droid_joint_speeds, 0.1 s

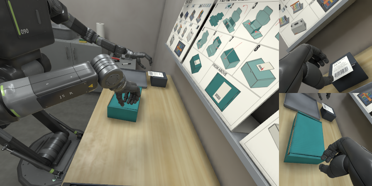R joints 56 44 -57 95 83 -59 -25, 502 -135 963, 4 9 -100, 45 89 10, 10, tips 15 35 125, 21 59 125, 4 60 125, -12 60 121, -27 62 109. L joints 25 55 -40 97 -21 -32 83, 590 357 946, 66 4 -75, -75 -5 -66, 33, tips 15 -23 125, 21 -71 125, 4 -71 125, -12 -72 122, -28 -74 109. Torso joints 360. Base. Camera 553 -571 1303, 1 84 -55, 99 7 13

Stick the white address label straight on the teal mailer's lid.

[0.00, -0.01, 0.00, -0.02, 0.00, 0.00, -0.01, 0.90, 0.000, 0.000, 0.000, 0.000, 0.000, 0.000, 0.000, 0.000, 0.000, 0.000, 0.000, 0.000, 0.000, 0.000, 0.000, -0.53, -0.49, 0.49, -0.24, -1.71, 0.28, 1.01, 0.65, 0.000, 0.000, 0.000, 0.000, 0.000, 0.000, 0.000, 0.000, 0.000, 0.000, 0.000, 0.000, 0.000, 0.000, 0.000, 0.000, 0.000, 0.000, 0.00]
